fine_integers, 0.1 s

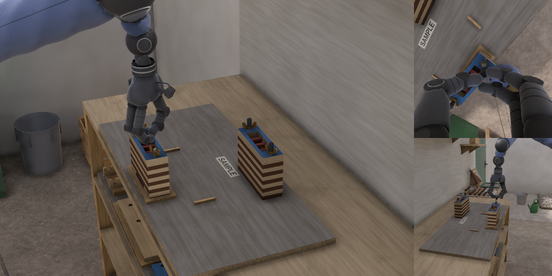R 603 -184 195, 1 0 -100, -82 -57 -1, 0, tips 0 -13 159, 15 15 162, -15 1 156. Base. Camera 200 -1721 1025, 30 83 -47, 93 -36 -3
60296,-18358,19505,-27799,14592,-171,0,0,-1256,15930,1517,1484,16240,-1517,110,15621,0,0,0

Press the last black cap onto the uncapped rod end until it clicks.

60266,-18373,19524,-27797,14591,-155,0,0,-87,15198,1517,-227,15303,-1517,-29,15523,-7,1,0
